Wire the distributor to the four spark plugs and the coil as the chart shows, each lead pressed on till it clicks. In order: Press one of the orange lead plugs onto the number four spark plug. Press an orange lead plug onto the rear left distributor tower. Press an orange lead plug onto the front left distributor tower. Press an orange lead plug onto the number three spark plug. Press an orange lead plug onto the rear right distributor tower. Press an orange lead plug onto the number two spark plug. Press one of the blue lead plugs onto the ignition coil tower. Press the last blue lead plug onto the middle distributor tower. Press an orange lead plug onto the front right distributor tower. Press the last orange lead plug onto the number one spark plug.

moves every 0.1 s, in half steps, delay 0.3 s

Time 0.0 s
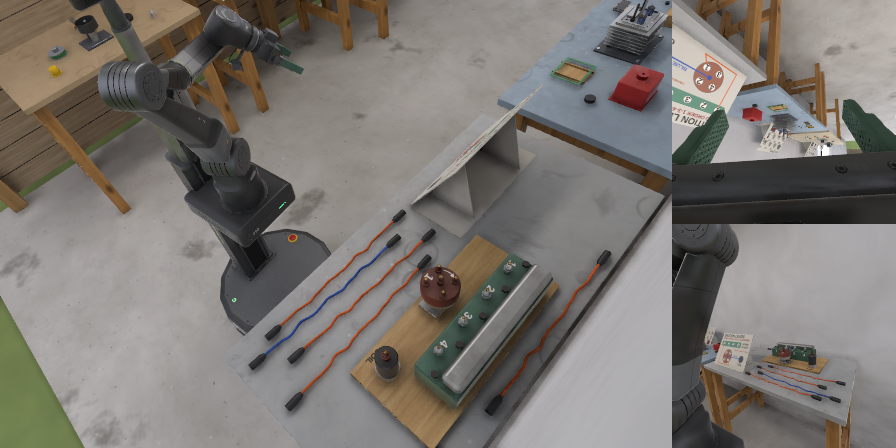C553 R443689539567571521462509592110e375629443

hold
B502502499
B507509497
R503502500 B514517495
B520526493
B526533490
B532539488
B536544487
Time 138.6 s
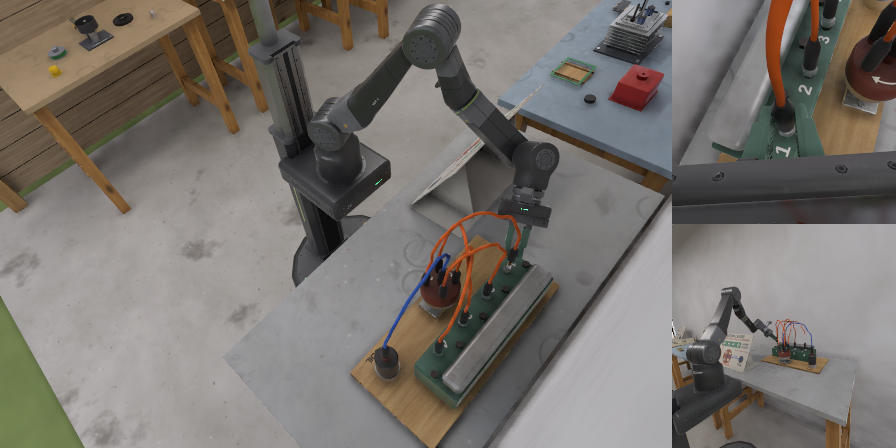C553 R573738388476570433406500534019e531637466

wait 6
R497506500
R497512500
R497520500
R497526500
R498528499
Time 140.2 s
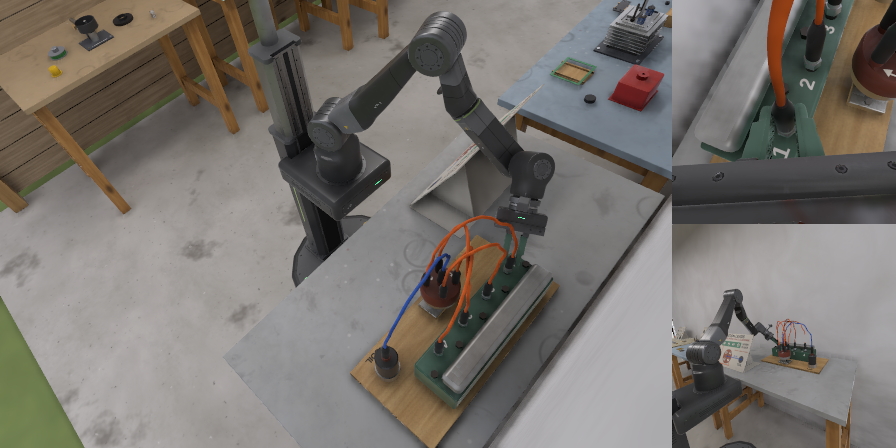C553 R573744388476569432406500534019e534640464

R497508498
R497500500
R497498500
hold
hold
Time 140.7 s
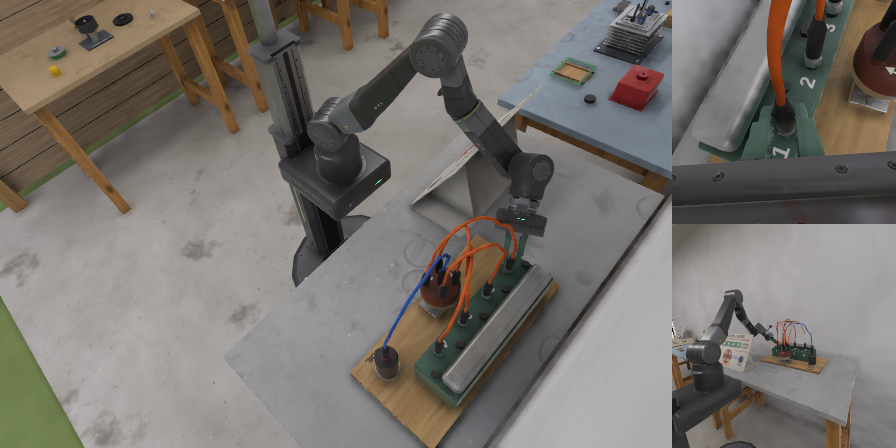C553 R573745388476569432406500534019e535640464

R498504499
R497510498
R497516498
R496520495
hold
hold
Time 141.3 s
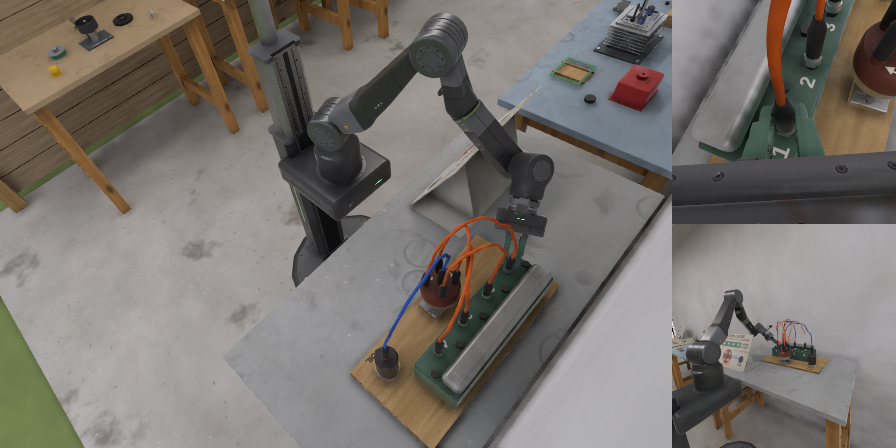C553 R573745388476569432406500534019e535641464

R497514498
R498506499
R497502500
R497498500
hold
hold
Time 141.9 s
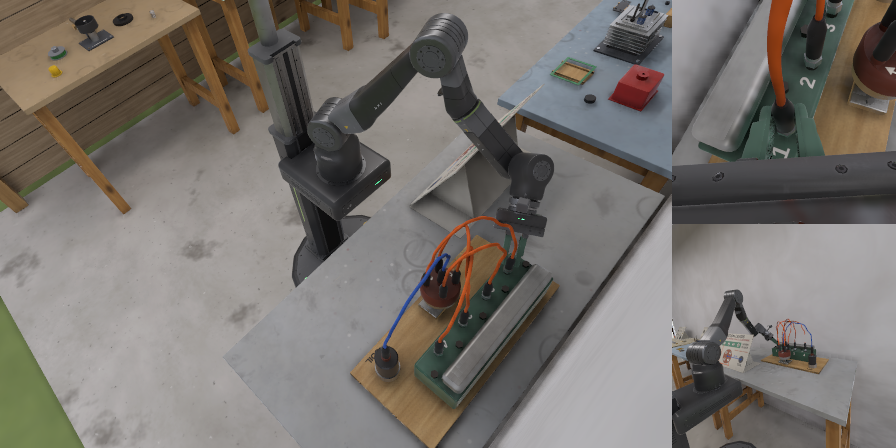C553 R573745388476569432406500534019e535641464

R497496500
hold
hold
R497494500500500500510
R497494500498500499509
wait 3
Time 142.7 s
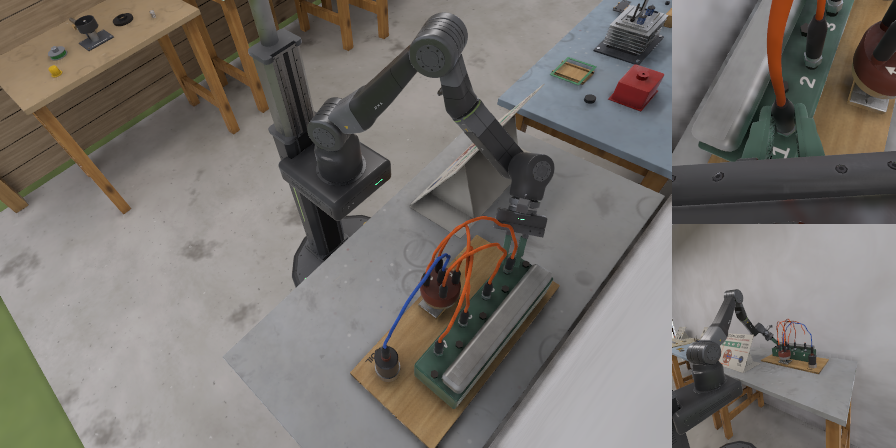C553 R573745388476570432406500534019e534640464

hold
R500502500
hold
hold
R499500502
hold
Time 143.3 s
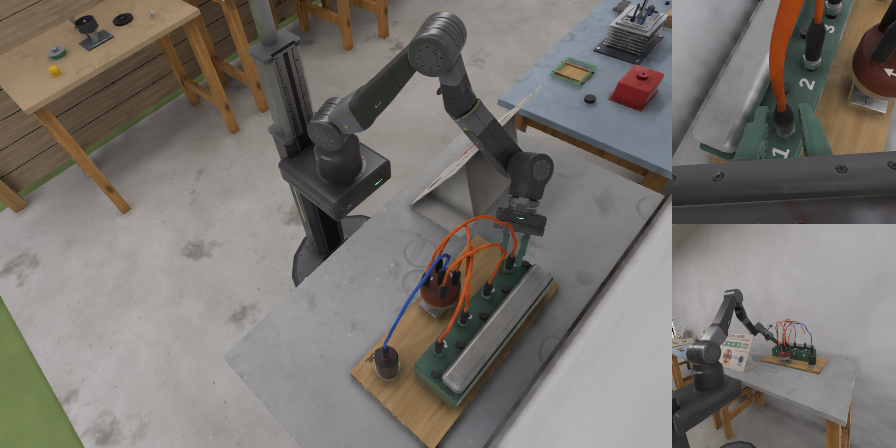C553 R573745388476569432406500534028e534640464

R499496504
R500492507
R504482515
R508472526
R514466541
R519466557
R524466574
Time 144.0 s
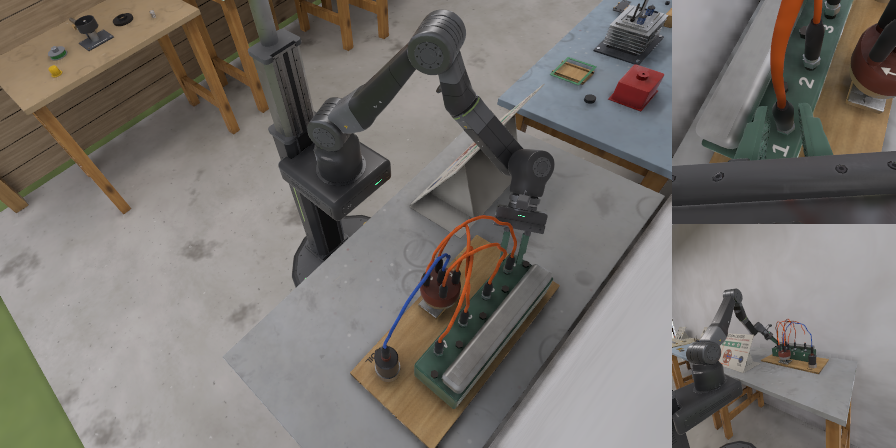C553 R574742390476569432406500533028e533638467

R528470586
R530474596502500501540
R532476600502500501540
R532478594500500500540
R528480582500500500540
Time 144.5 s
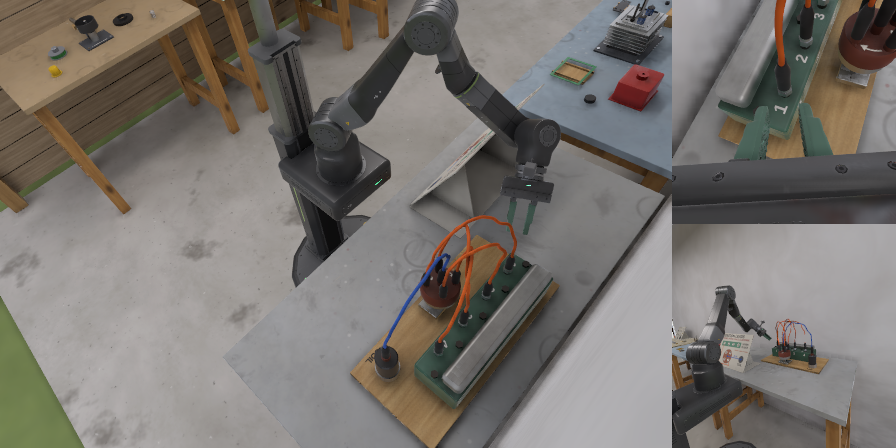C553 R580733409476569432406501533028e532633480

R522484564500502500534
R515490544
R506496525
hold
hold
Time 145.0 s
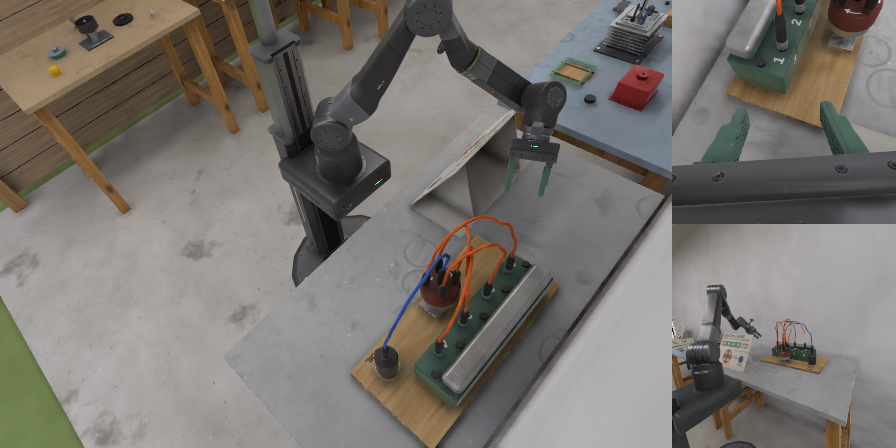C553 R588727431476569432406500534068e533632491

hold
hold
hold
hold
hold
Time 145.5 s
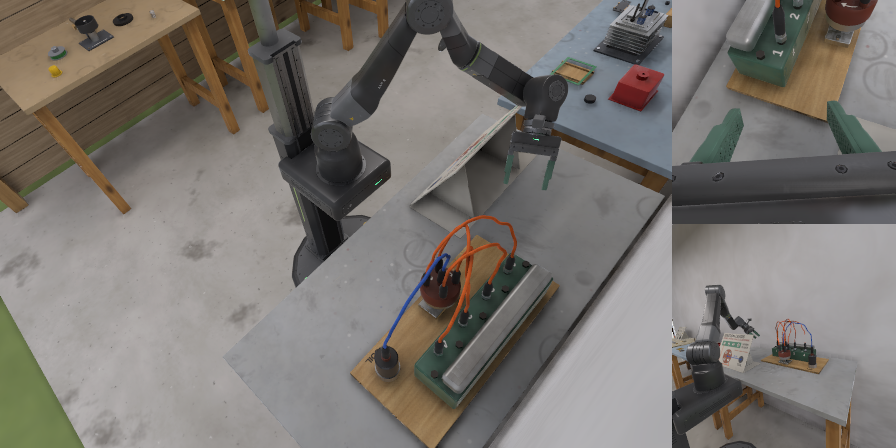C553 R589727433476569432406500534080e533632492

hold
hold
hold
hold
hold
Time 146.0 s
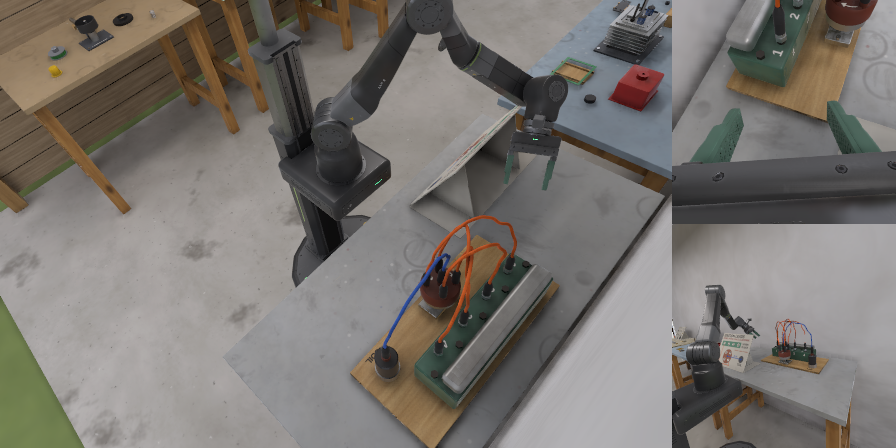C553 R589727433476569432406500534080e533632492

done
